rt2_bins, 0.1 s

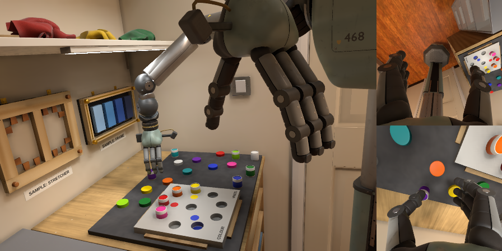R 300 -661 956, 0 1 -100, 58 81 0, 58, tips 0 -38 145, 23 38 147, 0 38 147, -23 38 147. L 486 -24 1264, 0 0 -100, 0 -100 0, 126, tips 0 76 145, 23 -74 147, 0 -74 147, -23 -74 147. Base. Camera 724 174 1357, -56 -79 -27, -80 60 -9

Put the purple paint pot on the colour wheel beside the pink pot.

0 127 116 126 128 128 117 137 128 128 128 128 128 128 128 128 128 128 128 128 128 128 128 128 128 128 0 128 128 128 128 128 128 128 128 128 128 128 128 128 128 128
